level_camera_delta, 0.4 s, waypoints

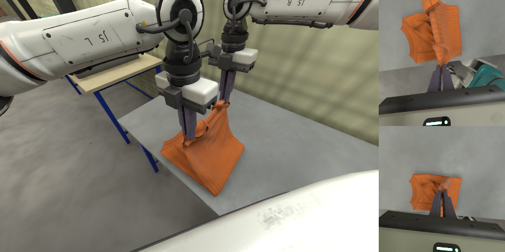R 131 288 388, 6 100 -6, 77 -8 -64, 7. L -1 288 223, 6 100 -5, 77 -8 -63, 6. Base. Head -17 49. Camera 1338, 0 75 66, 100 0 0

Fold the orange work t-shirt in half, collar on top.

R474530521496501496499 L474530521496500496499 E500500
